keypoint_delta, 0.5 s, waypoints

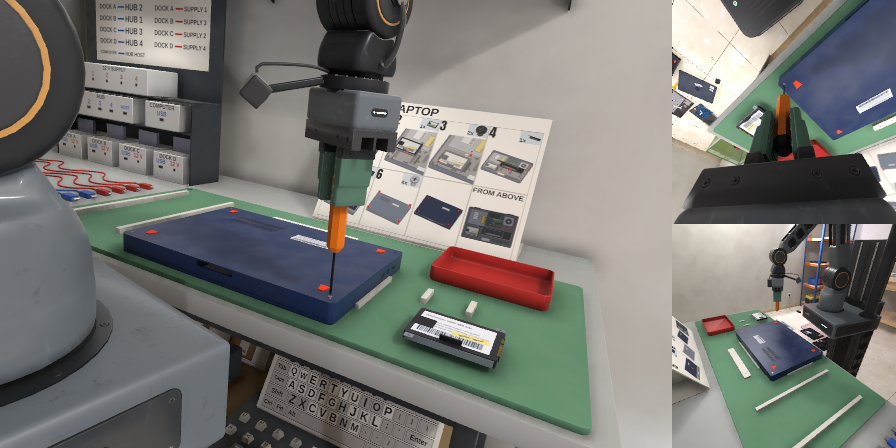R 17 95 473, 0 100 0, -52 0 86, 18. Base. Camera 257, 3 27 96, 99 -12 0

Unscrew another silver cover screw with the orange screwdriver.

R500504500509500531491500469 B500500500
